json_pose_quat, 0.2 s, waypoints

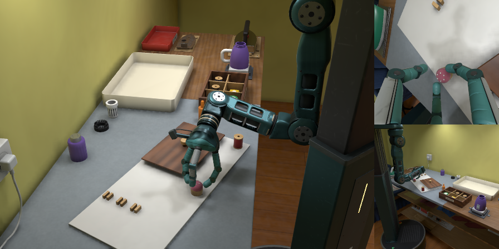R 154 298 857, -33 45 -83, 48 -67 -56, 44, tips 0 -30 152, 26 15 153, -27 15 152. Base. Camera -584 822 1616, 70 -47 -53, -56 -83 -1
{"arm": {"position": [0.154, 0.298, 0.857], "rotation": [0.278, -0.911, -0.292, 0.089], "gripper": 0.044, "thumb": [0.000, -0.030, 0.152], "index": [0.026, 0.015, 0.153], "middle": [-0.027, 0.015, 0.152]}, "base": [0.000, 0.000, 0.000]}

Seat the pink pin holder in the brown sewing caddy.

{"arm": {"position": [0.154, 0.298, 0.856], "gripper": 0.026, "thumb": [0.000, -0.022, 0.152], "index": [0.019, 0.011, 0.152], "middle": [-0.021, 0.012, 0.152]}}
